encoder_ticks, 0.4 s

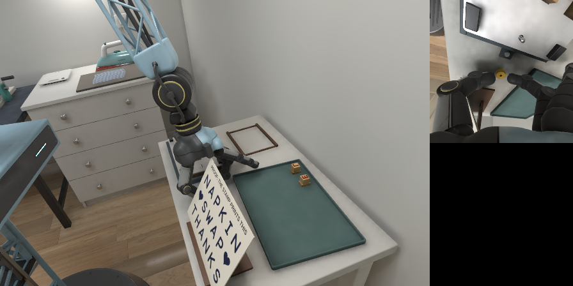R joints -39 36 -25 131 24 10 -35, 566 99 17, 17 -14 -98, 86 51 7, 22, tips 0 -23 157, 30 125 156, 0 22 160, -30 125 157. Torso joints 487. Base. Camera 583 -400 502, 1 82 -57, 99 -9 -12
1606,2463,1760,3534,2319,2159,1653,22,0,-23,157,30,125,156,0,22,160,-30,125,157,487,0,0,2048

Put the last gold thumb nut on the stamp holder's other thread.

1618,2472,1772,3532,2320,2147,1650,17,0,-20,158,30,126,156,0,18,160,-30,125,157,487,0,0,2048
